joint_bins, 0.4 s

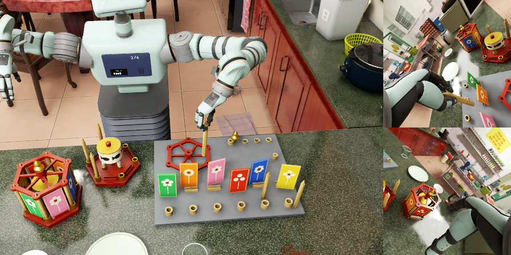R joints 146 117 -93 129 -113 105 -171, 386 -339 354, 0 0 -100, 100 0 0, 81, tips 13 -10 103, 18 89 104, 3 90 105. L joints 98 81 -60 88 141 -88 5, 561 269 308, 0 2 -100, -60 80 2, 6, tips 14 -30 104, 19 -49 103, 3 -48 102. Torso joints 173. Base. Camera 1349 159 1036, -73 6 -68, 8 100 0

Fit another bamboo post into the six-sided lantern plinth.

127 128 126 129 128 125 129 255 128 128 128 128 128 128 128 128 128 123 121 128 181 119 152 133 0 128 128 128 128 128 128 128 128 128 130 128 128 128
